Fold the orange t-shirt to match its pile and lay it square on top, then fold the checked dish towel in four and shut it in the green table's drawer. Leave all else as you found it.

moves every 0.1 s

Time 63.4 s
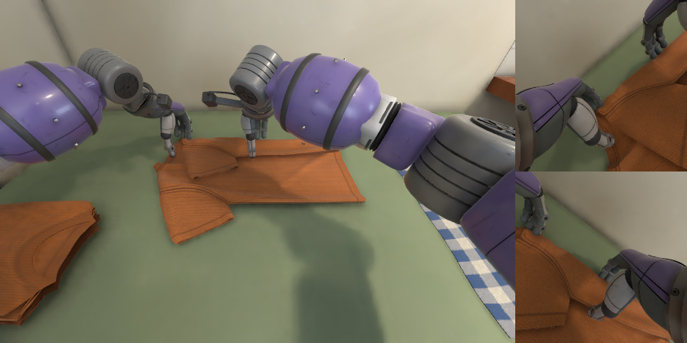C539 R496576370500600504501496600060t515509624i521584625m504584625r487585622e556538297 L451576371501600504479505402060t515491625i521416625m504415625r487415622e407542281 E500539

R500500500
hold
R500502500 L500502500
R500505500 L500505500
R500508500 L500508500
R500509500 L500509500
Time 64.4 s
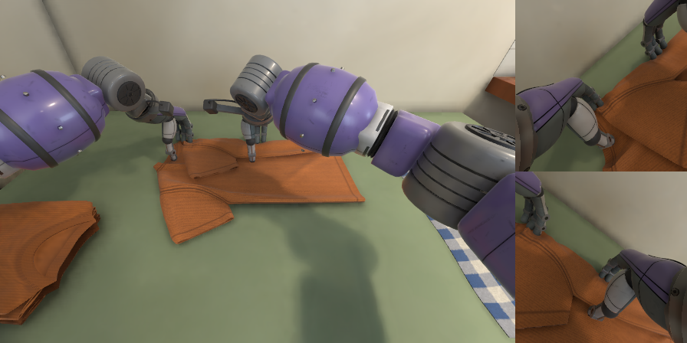C539 R496579370500600504501496600059t515510624i521584625m504584625r487585622e556540297 L451579371501600505479505402060t515491625i521416625m504416625r487415622e407543281 E500539

Lt501500500
R500504501 L500504500t501499500
Ri500499500
Rt501500501
R501503500 Li500501500
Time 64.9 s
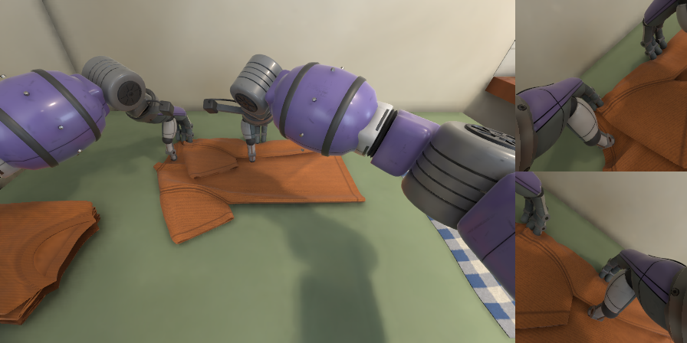C539 R496579370500600504501496600059t515510624i521584625m504584625r487585622e555540297 L451579371501600505479505402060t515491624i521416625m504416625r487415622e407543281 E500539

Lm501500501
hold
R500504501 Lm501500500
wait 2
Li499500500
L500503501498500501500
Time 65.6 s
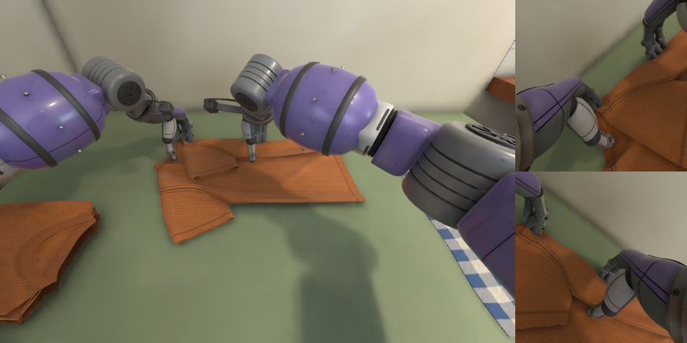C539 R496579370500600504501496600059t515510625i521584625m504584625r487585622e555540297 L451579371501600505479505402060t515491624i521416625m505416625r487415622e407543281 E500539

R500503500500500500500t500498499i500502500m500502500r500502500 Lt502500500i499498500m500499500r500499500
R500503501 L500504501t501501499i500498500m500498500
R500503502t500495500i500503500m500503500r500503500 L500504501499500500500t500503500i500496500m500496501r500497500
R500503503t500495500i500503500 L500503502i500496500m500496501
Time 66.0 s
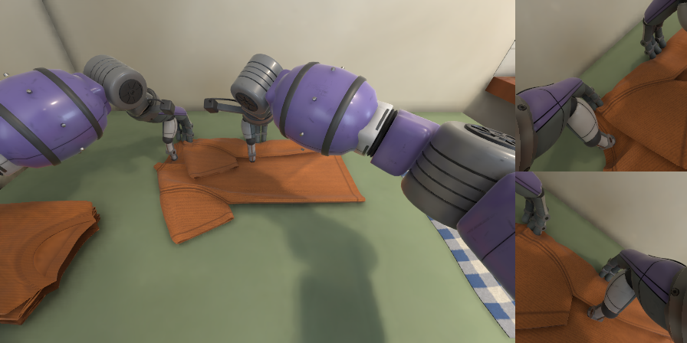C539 R496579370500600504501496600063t515508624i521586625m504586625r487587622e555540297 L451579371501600503479503402063t516492624i521414625m504415625r487413622e408543282 E500539

R500503503 L500503503
Rt500494500i500502500m500502500r500502500 L500504503t500503500i500495500m499494500r500498500
R500503502i500502500m500502500r500502500 L500504502i501496500m499493500
R500503503t500494500i500503500m500503500r500503500 L500504502t500504500i501495500m499492500r500497500
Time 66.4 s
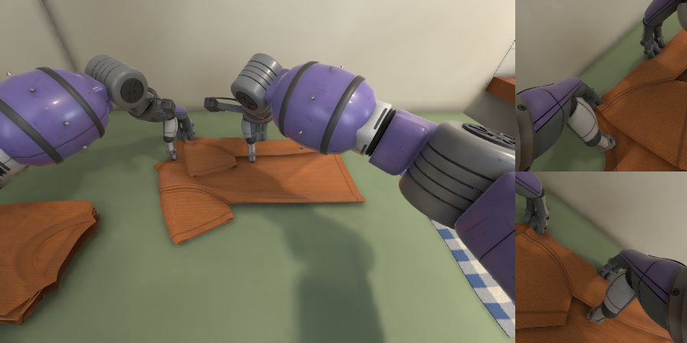C539 R496579371500600504501496600069t515504624i521589625m504588625r487589622e555540297 L451579372501600503479503402068t515494624i521410625m504412625r487411622e409543283 E500539

R500504503499500500500t500494500m500503500 L500504503498500500500i501496500m500493500
R500503502t500494500i500503500m500503500r500503500 Lt499505500i500495500m500493500r500497500
R500503502t500494500i500503500m500503500r500503500 L501503502t499506500i500496500m500494500r500497500
R500503502t500495499m500503500r500503500 L500503502t499507499i500496499r500497499
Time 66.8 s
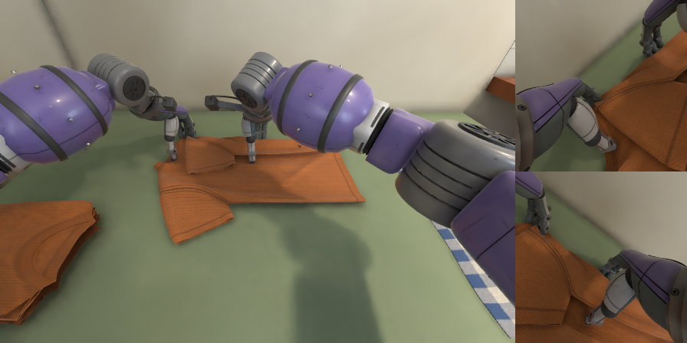C539 R496579372500600502501498600080t515498624i521593625m504593625r487593622e553540297 L452580373501600502479502402081t515499625i521404625m504403625r487407622e410543283 E500539

R500503502t500495499i500503500m500504500r500504500 L500503502t500507499i500496499m500496500r500496499
R500503502 L500503502t500506499
R500503502t501496500i500503500m500503500r500503500 L500503502t500506500i499497500m500496500r500497500
R500503502 L500504502i500500501
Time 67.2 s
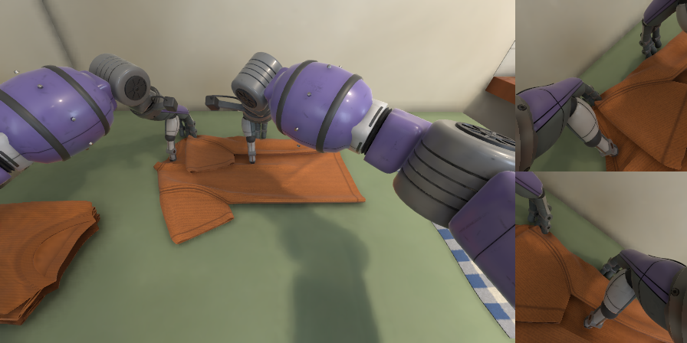C539 R496580373500600502501498600087t515494624i521596625m504597625r487597622e553540297 L452580374501600502479502402091t515506624i521400625m504400625r487403621e411543284 E500539

R500503502t501497500i500503500m500502500r500503500 L500504502t500505500m500496501r500497500
R500503502t501497500m500502500 L501504502499500501500m500497500
R500503502 L501504502t501502499
R500503502t500499500 Lt501495501i500502500m501500500r501504500
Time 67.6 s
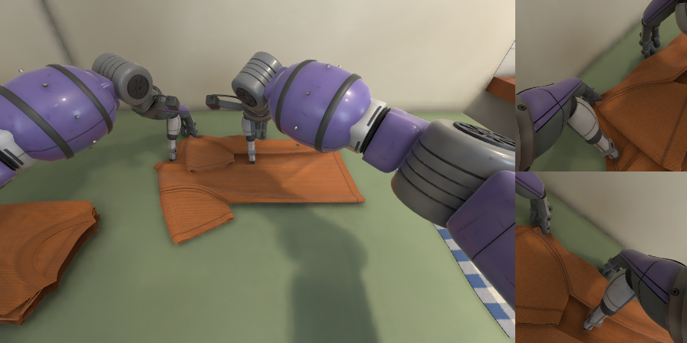C539 R496580373500600502501498600092t515491624i521599625m504598625r487599622e552540297 L452580375500600502479502402094t514509624i521401626m504399625r487401621e412542285 E500539

Rt500501500 Lt501487503i500506501m500503501
Lt501481503i499510502m500506501r500504500
Rt500503500 Lt500486502i500507501m500504500r500502500
Lt500492501i500503500
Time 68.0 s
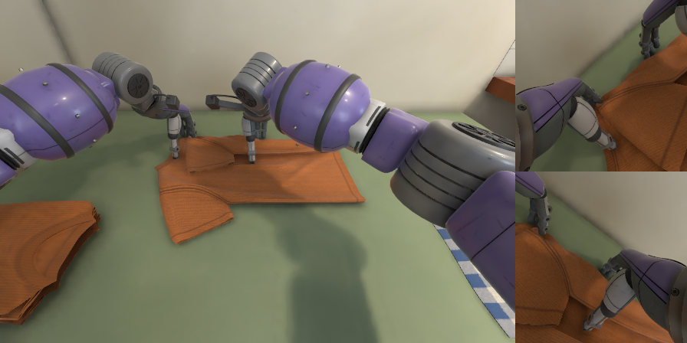C539 R496580374500600502501498600093t515491623i521599625m504599625r487599622e552540297 L452579375500600501479501402075t515497626i521409627m504404625r488406621e412542285 E500539

R500503501t500504501 Lt500498500r500502500
Rt500505501 L499505501t501500499i500499499
R500502501 L499504501t501503499i500498499m500499500
R500497501500499500500t501506502 L499499501500499500500r500502500
R501490501499499499500t501506502 L499492500499498500500m500501500r500503500
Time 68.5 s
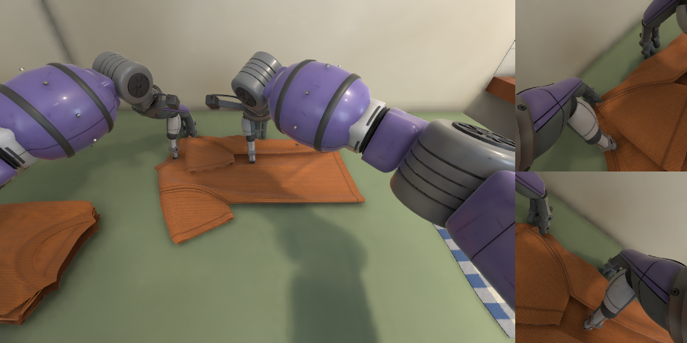C539 R496579373500600502500498600090t515493624i521599625m504599625r487599622e552539297 L452579375500600501479501402078t515499625i521407625m504404625r488408621e412542285 E500539

R501482501t501505501 L500483500499497500500
R502477499499500500500t499500500m500499500r500499500 L501477499499497500500t500501499m500501500
R505477497t499502500i500497500m500498500r500494500 L501478497500496500500t500502499i500499500m500499500r500498500
R509481495t499500499m500497500r500498500 L502481493500495500500r500496500
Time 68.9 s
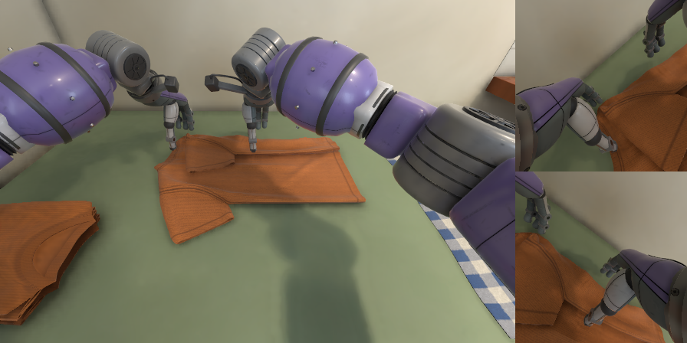C539 R497571373500600500500500600085t515497625i521598625m504598625r487597622e552535297 L452572374500600500484500401080t515500625i521406625m504405625r488410621e413538286 E500539

R514483491t500502500m500499500r500499500 L503483487500494500500t500502500i500498500r500494500
R519484487t500510501i500495501m500496500r500498500 L505484482500494500500t500498500i500502500m500503500r500499500
R523485483t500502500i500497500 L506485477500494500500t500494500m500502500
R525487481t500505500i500496500r500495500e532495494 L507487474500495500500t500498500i500502500m500502500r500503500
